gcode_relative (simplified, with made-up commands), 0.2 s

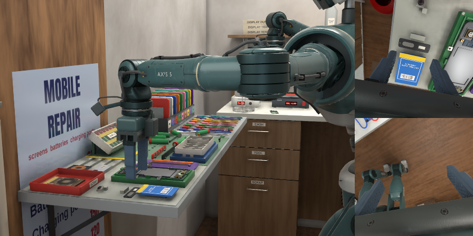R 346 -348 1101, 1 0 -100, 0 -100 0, 110. L 365 496 958, 1 1 -100, 26 -96 -1, 60. Base. Camera -188 1239 1230, 51 -84 -17, -86 -52 -1

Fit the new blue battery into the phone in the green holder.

T2 G91 G1 X-32.7 Y-7.2 Z-5.4
